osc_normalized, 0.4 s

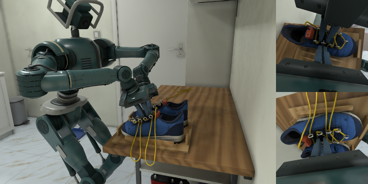R 487 -163 108, 31 36 -88, -92 -14 -38, 10. L 483 -123 101, 39 -54 -75, -92 -14 -38, 4. Base. Camera 795 -931 435, -39 88 -27, 92 40 -3

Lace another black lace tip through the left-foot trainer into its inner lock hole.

[0.001, -0.001, -0.004, 0.000, 0.000, 0.000, 0.81, 0.000, -0.031, 0.004, 0.000, 0.000, 0.000, 0.99, 0.000, 0.000, 0.000]
